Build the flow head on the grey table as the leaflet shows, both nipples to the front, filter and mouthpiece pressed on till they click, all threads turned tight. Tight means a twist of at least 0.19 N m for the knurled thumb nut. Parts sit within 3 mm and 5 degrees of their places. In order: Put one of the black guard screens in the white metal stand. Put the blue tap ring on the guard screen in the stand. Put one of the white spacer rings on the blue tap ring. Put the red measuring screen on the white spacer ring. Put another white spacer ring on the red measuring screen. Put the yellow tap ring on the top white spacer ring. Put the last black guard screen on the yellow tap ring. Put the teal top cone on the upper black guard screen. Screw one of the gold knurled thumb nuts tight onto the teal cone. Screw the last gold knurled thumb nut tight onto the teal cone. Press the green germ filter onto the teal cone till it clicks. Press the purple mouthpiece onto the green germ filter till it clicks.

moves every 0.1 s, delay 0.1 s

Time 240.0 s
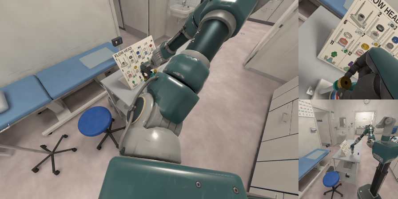C555 R496620382500600500438500578011t516528624i515564625m507545562r489542556l478542551e553510328 E417555

R501500500500512500500
hold
hold
R499499499500500500500
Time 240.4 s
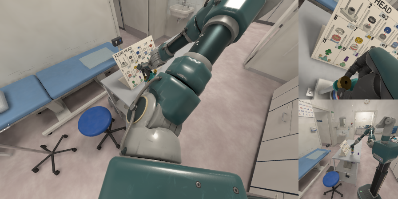C555 R496620382500600499446500584011t517528624i515564625m507545562r489542556l478542551e554511327 E417555

hold
R500500499
hold
R499499499t498512497r500501500
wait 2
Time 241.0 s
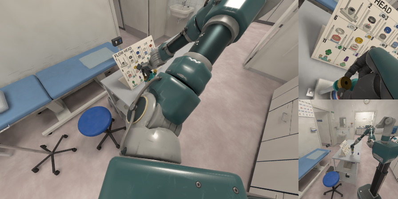C555 R496620382500600499446500584011t515528624i515564625m507545562r490543556l478542551e554511327 E417555

R500500499
Rt499511497
Rt500505499i501495499
R501500501t500499500i500501500
R501500501501500500500t500499500
Rt500499500i500502500
Rt500498500i500502500
